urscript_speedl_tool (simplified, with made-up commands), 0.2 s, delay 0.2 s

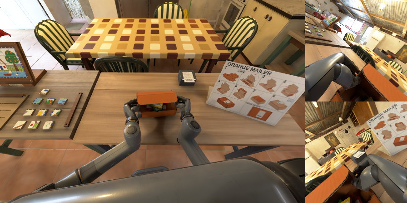R 136 545 404, -59 37 71, 77 0 64, 5, tips 17 37 123, 25 60 127, 6 57 125, -13 51 120. L -89 544 383, 45 37 81, 87 0 -49, 6, tips 16 -37 123, 25 -60 127, 6 -57 126, -13 -57 120. Base. Head -8 54. Camera 669, 0 81 58, 100 0 0

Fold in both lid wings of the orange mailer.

right: speedl(in_tool([0.006, 0.009, -0.012, -0.09, 0.02, 0.01]), a=5)
right: rq_move(255)
right: set_thumb([-0.002, -0.011, 0.006])
right: set_index([0.000, 0.011, 0.003])
right: set_middle([0.000, 0.005, 0.000])
right: set_ring([0.000, 0.000, 0.000])
left: speedl(in_tool([0.003, -0.005, -0.013, 0.09, 0.00, -0.02]), a=5)
left: rq_move(237)
left: set_thumb([-0.012, 0.044, 0.012])
left: set_index([0.003, -0.048, 0.011])
left: set_middle([0.000, -0.026, 0.008])
left: set_ring([0.000, -0.005, -0.003])
set_base([0.000, 0.000, 0.00])
set_head([0.00, 0.00])
